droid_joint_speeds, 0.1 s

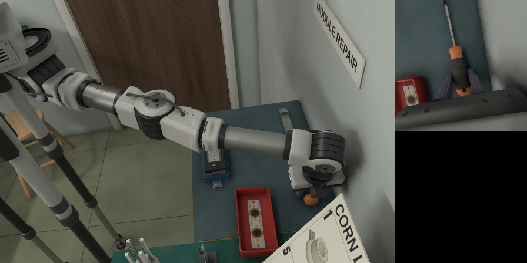R joints 60 85 -90 18 -77 91 -109, 717 -498 17, 9 26 -96, 92 -39 -2, 33. Torso joints 673. Camera 358 -880 759, 20 69 -70, 89 -43 -16

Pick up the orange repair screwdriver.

[0.23, 0.21, 0.05, 0.47, 0.04, 0.16, 0.28, 0.74, -0.001]
